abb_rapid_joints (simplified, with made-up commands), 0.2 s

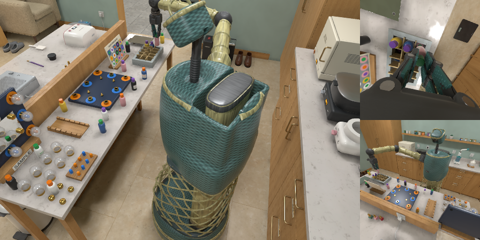R joints 115 63 71 87 101 95 -90, 769 -528 163, 0 0 -100, -93 -37 0, 18. Torso joints 557. Base. Camera -458 755 1015, 43 -57 -70, -78 -63 2
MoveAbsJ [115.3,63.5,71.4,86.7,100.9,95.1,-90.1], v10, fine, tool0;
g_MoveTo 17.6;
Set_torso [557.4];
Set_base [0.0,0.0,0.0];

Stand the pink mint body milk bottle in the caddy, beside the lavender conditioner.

MoveAbsJ [114.2,63.9,70.7,87.4,100.4,93.3,-90.0], v150, fine, tool0;
g_MoveTo 11.8;
